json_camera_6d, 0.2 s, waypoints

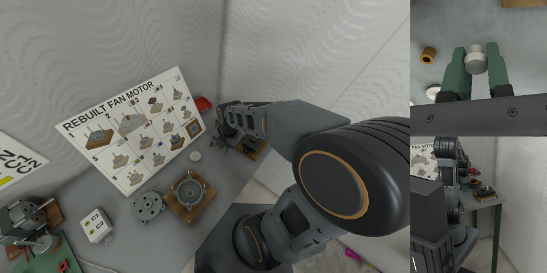R 81 42 615, 2 60 80, 82 45 -36, 20. Base. Camera 551, 0 -62 -79
{"arm": {"position": [0.081, 0.042, 0.615], "rotation": [0.571, -0.661, 0.487, 0.821, 0.445, -0.358], "gripper": 0.020}, "base": [0.000, 0.000, 0.000]}

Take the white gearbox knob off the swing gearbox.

{"arm": {"position": [0.074, 0.052, 0.636], "rotation": [0.600, -0.641, 0.478, 0.800, 0.473, -0.369], "gripper": 0.000}, "base": [0.000, 0.000, 0.000]}
